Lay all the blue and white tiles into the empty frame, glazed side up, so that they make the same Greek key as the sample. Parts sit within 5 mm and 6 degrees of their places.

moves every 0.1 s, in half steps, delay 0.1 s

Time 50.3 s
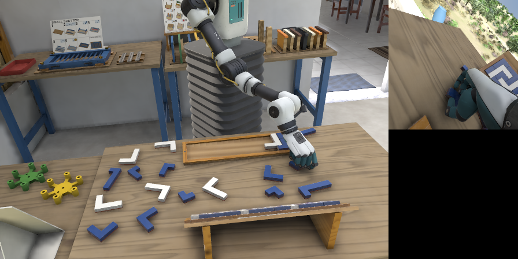C531 R582676463500600500554500416015t517526606i517569607m506543574r490540566l479539560e532616552

Rt500504500i500495500
Ri500495500
Ri500498500
Rt500501498i500497498m500500499l500500499
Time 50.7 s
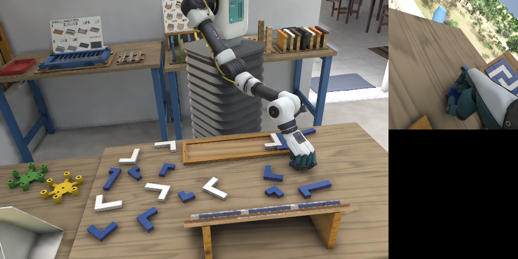C531 R582676463500600500554500416009t517530607i518563608m506543574r490540566l479539560e532616552

Rt501506496i501493496m500500497r500500497l500500497
Rt501510495i502490494l501500497
R502490501t501509496i502491495m500500497r500500497
R502470501t501511496i502488495m500500497r500500497l501501498
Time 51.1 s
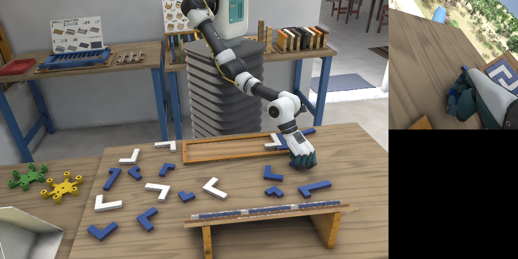C531 R582676463500600500554500416008t518530606i518563607m506543572r490540563l479539557e532616552

R497456510500492500500t501511495m500500497l500500498
R487454528500480500500m500500497r500500497l500500498
R476464550500464500500m500500497r500500497l500500498
R467478569500448500500
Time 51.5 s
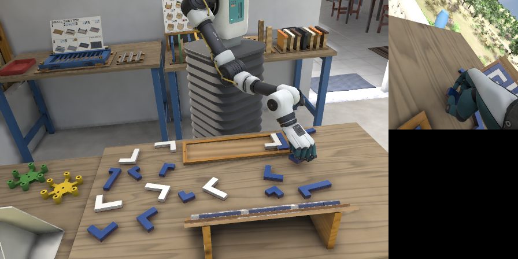C531 R581668466500600500560500420008t518530607i518562608m507543568r490540560l479540555e530619555

R460490581500440500500m500500497r500501498l500501498
R458494586500436500500
R460498584502436501500
R461502585503436500500m500501499r499501499l500501499
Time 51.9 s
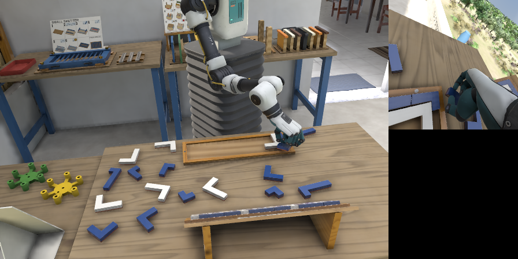C531 R574664479500600499584500446008t518530607i518562608m507543565r491541558l479540553e519627563

R462506581503440500500
R465510572502446501500
R473514556502458501500t500511494m500501499r500501499
R483522535503472500500
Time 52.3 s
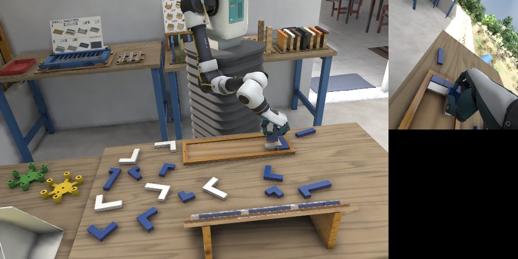C531 R566664497500600499599500488008t518530607i518562608m507544563r490542557l478542552e508631568

R493520520503484500500
R498512509
R500504503500498500500
hold
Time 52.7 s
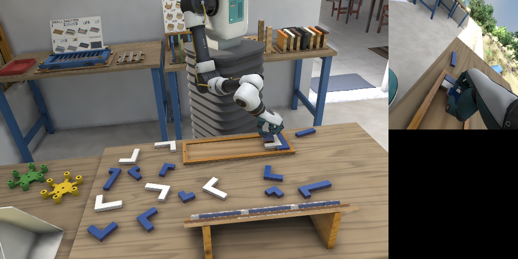C531 R563668504500600500600500507008t518530607i518562608m507545563r490542556l478542551e505632569

hold
R502502501502498501500
R502502501502492501500
R502504501502490501500
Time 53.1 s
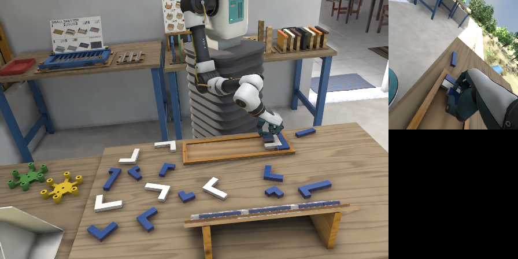C531 R563668504500600500600500508008t518530607i518562608m507545563r490542556l478542551e505632569

R500508500
R500510500
R502512501
R502512501
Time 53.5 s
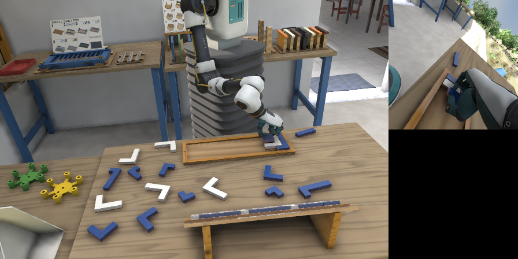C531 R563669504499600501599501513008t518530607i518562608m507545563r490542556l478542551e506631567

R502512501
R503510500
R507506498
R508502497
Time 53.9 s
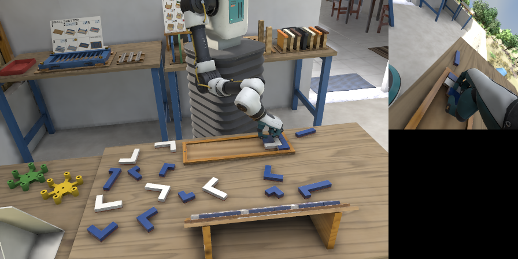C531 R563672504499600501599501513008t518530607i518562608m507545563r490542556l478542551e506631567

R507500498
hold
hold
Rt499510496i502490495
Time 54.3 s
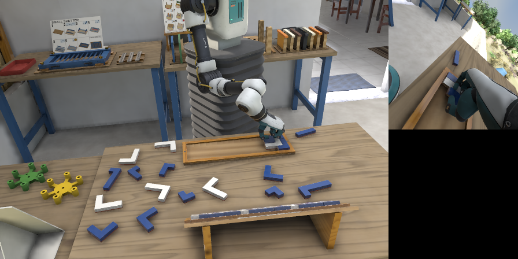C531 R564672503499600501599501512008t518530607i518562608m507545563r490542556l478542551e507631567

Rt500504498i501496498
Rt500499500i500501500
Rt500497500i499503500
Rt500495500i499505500
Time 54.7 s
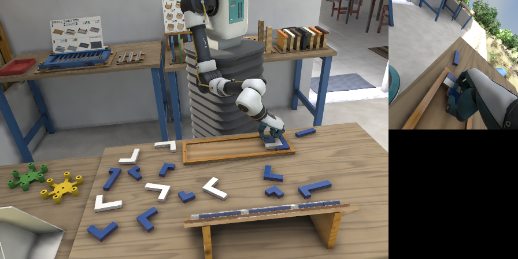C531 R564672503499600501599501512009t518530607i518562608m507545563r490542556l478542551e507631567

Rt499496500i499506500m500499504r500499502l500499501
Rm500498507r500498506l501497503
Rm500498507l501498505
Rm500500506
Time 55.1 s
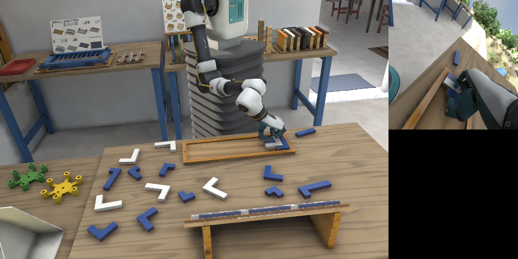C531 R564672503499600501599501512016t518525607i517569608m507544566r490541559l478540553e507631567

R502490501i500499500m500501505r500500502l500500502
R500476500r500500502l500500502
R494466479500506500500r500500502
R486468451500512500500r500500502l500500502
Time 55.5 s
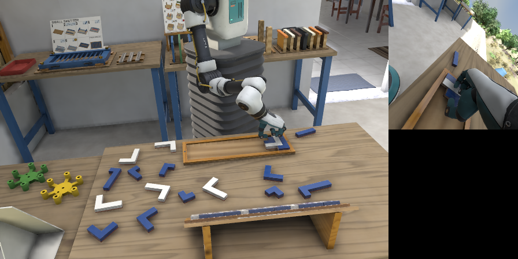C531 R564670503499600501599501512016t517525607i517569608m507544573r490540563l479539557e507631566

R478476415499520502500r500500502l500500502
R470490390500528500500
R466498376498532499500
R466504376498532499500
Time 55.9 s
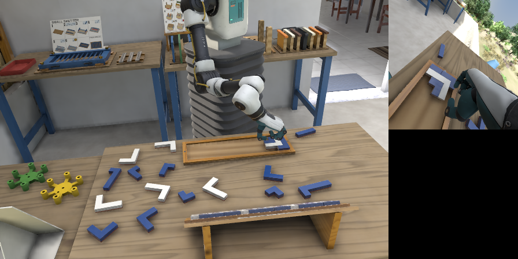C531 R559664486499600501600501498016t517525607i517568608m507544574r490540566l478539559e504626554

R468506383497530500500
R474510399497528500500
R481518426497520500500
R488524456497512500500
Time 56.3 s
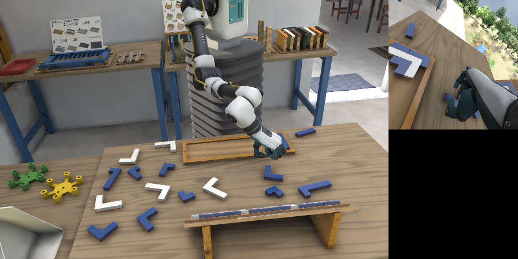C531 R552665461500600501597500476016t517525607i517568608m507544574r490540566l478539560e504616539

R494518479497506500500
R498508496
hold
hold
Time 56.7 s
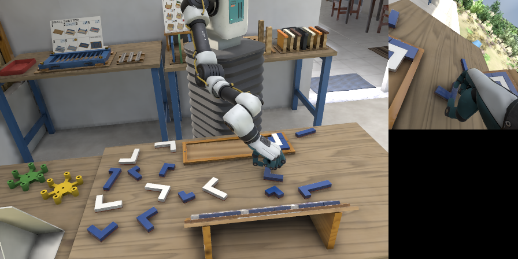C531 R550668454500600501595500470016t517525607i517568608m507544574r490540566l478539560e506611535

hold
hold
R502510501
R502520501
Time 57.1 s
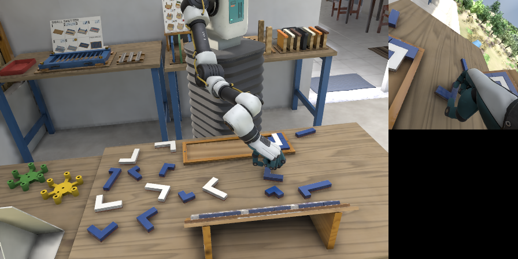C531 R550669454500600500596500470016t517525607i517568608m507544574r490540566l478539560e506612535

R503526503
R503526503
R502522501
R500516503
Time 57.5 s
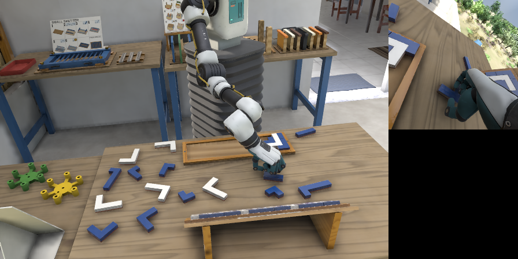C531 R550674454500600500596500470016t517525607i517568608m507544574r490540566l478539560e508611534

R500508503
hold
hold
Rt500505500i501495500
hold
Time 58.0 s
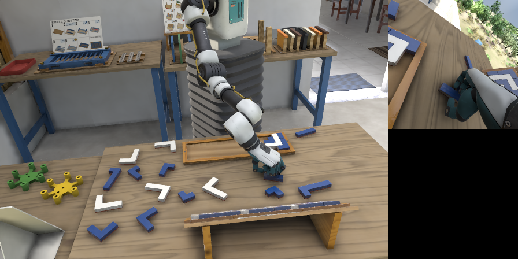C531 R550675455500600500596500470016t517525607i517568608m507544574r490540566l478539560e508610534

Ri501495500
Ri500495500
Rt500499499i500498499
Rt501503497i501495497m500500498r500500498l501500498
Rt501509496i502491495m500500497r500500497
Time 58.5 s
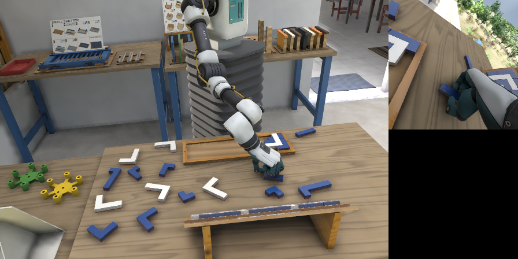C531 R550675455500600500596500470009t517529607i518562608m507544574r490540566l478539560e508611534

Rt501510496i502491495m500500497r500500497l501500497
R502498501t501512495i502488494m500500497r500500497
R502480501m500500497r500500497l501500497
R500460506m500500497r500500497
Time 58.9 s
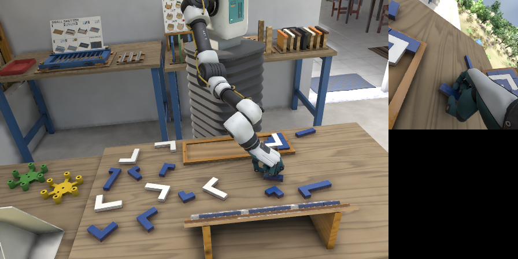C531 R550675455500600500596500470008t518530607i518562608m507544570r490540562l479539556e508610534

R502452528498494499500m500500497r500500497l500500498
R505454562500484500500m500500497r500501497l500500498
R506468597500472500500
R508486620500464500500m500500497r500501498l500501498
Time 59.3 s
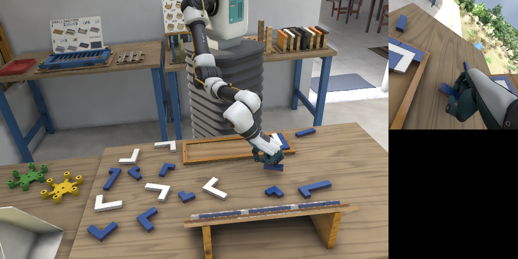C531 R551666461500600500597500476008t518530607i518562608m507544566r490540559l479539553e503616540

R509500621500464500500
R509506603502470501500
R507516575503478500500m500501499r499501499l500501499
R505524546503486500500
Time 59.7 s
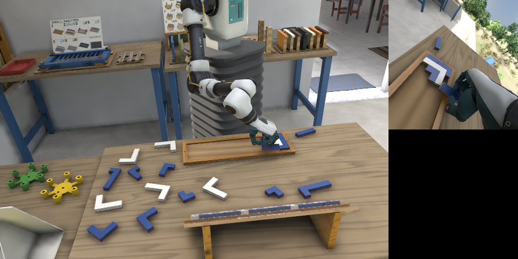C531 R553664485500600499600500500008t518530607i518562608m507544563r490541557l479540552e497626554

R503518524
R502506507500498500500
hold
hold
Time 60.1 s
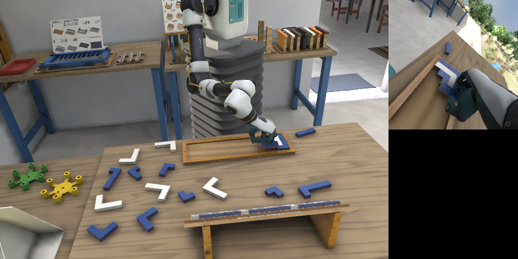C531 R553667491500600500600500506008t518530607i518562608m507545563r490542556l478541551e496628557

hold
R503502500503496503500
R503506500503492505500
R503508500502492504500
R502508501
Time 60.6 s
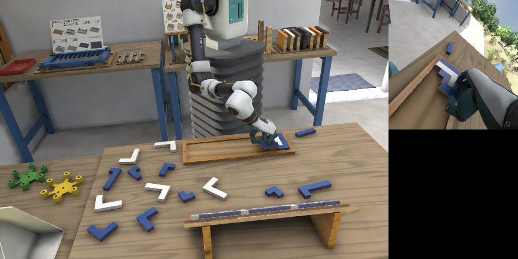C531 R553668490498600501599502510008t518530607i518562608m507545563r490542556l478541551e498627556

R500510503
R500512503t499511494i502487494r500501499l500501500
R500508506
R502506507
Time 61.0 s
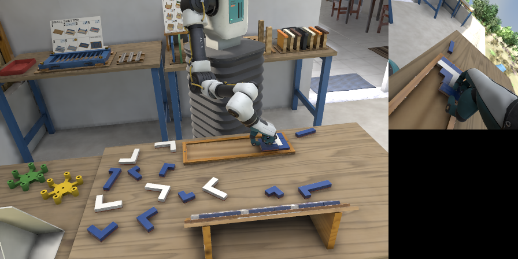C531 R553670491497600501599503511008t518530607i518562608m507545563r490543556l478542551e499627556

R500506506
R500508503
R502506501
R503502503
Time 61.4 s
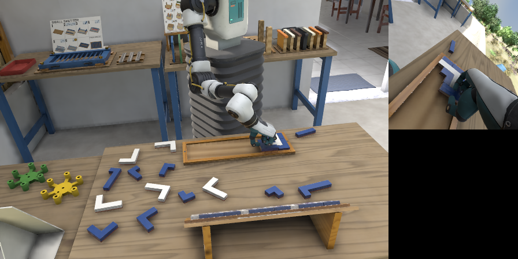C531 R553672491497600502599503511008t518530607i518562609m507545563r490543556l478542551e499628557

hold
R503502503
hold
hold
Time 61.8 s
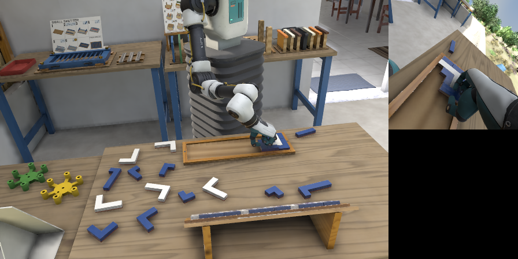C531 R553672491497600501599502511008t518530607i518562609m507545563r490543556l478542551e499628557

Rt500509496i502490495
Rt500503499i501496499
Rt500499500i500501500
Rt500496501i500503500
Rt500494501i499506500
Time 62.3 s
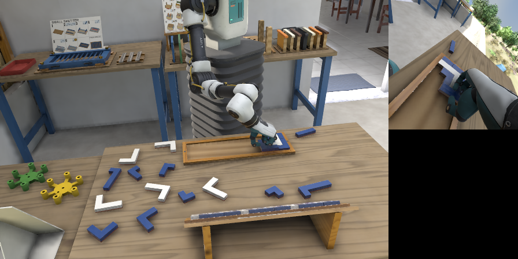C531 R553672491497600501599502511009t518530607i518562609m507545563r490543556l478542551e499628557

Rt500496500i499507500m500499505r500498504l501498504
Rt500499498i499506499m500499506r500499504l500499503
Ri499504499m500500506r500498507l501498505
R502498501m500500506l500500503
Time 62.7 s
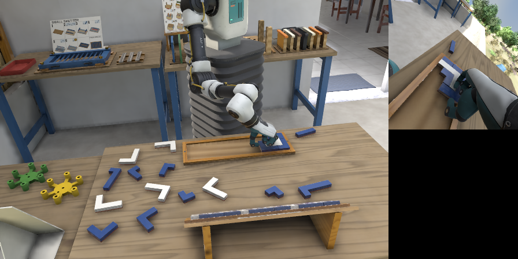C531 R553672491497600501599502511016t518525607i517569608m507544567r490541559l478540554e499628557

R502486501i500499500m500499505r500500504l500500503
R496472499500502500500r500500502l500500502
R475468489500514500500m500500502r500500502
R449472477500530500500i500499500l501500501
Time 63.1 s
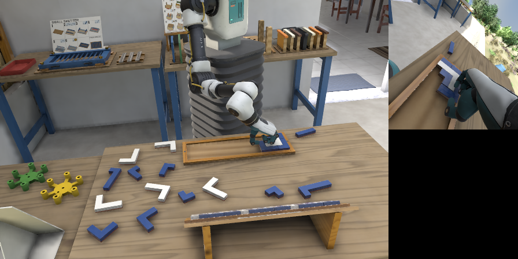C531 R553670491497600501599502511016t518525606i517570608m507543573r490541564l478540557e498628556

R418482461500548500500r500500501l501500501
R394492449500562500500r500500501
R383498442498568499500l500499501
R383498442498570499500
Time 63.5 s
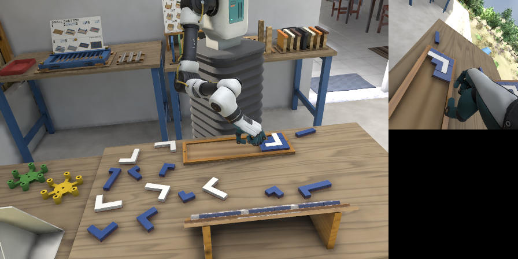C531 R536664483498600502597503477016t518525606i517569608m507544574r490540566l479540559e479625556

R385500444498570499500
R382502444497570500500
R381502443499570502500
R382504441499568502500
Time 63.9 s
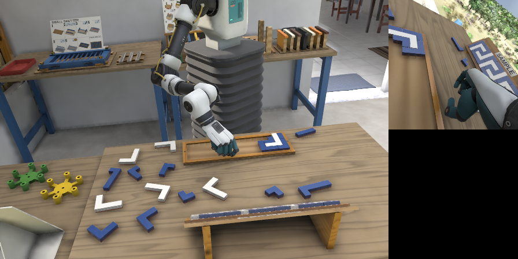C531 R511664470500600502573501431016t518525606i517569608m507544574r490540566l478539559e457617557

R383506442497568500500
R382508444499570502500
R383508442499570502500
R385508444499568502500
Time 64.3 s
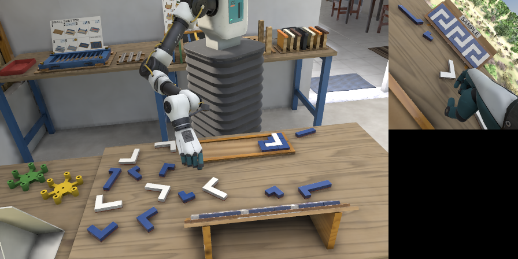C531 R485665458501600501530501404016t518525606i517569608m507544574r490540566l478539559e448609555

R394510449497562503500
R412514459499554504500
R438518471500540503500
R463520482502524501500
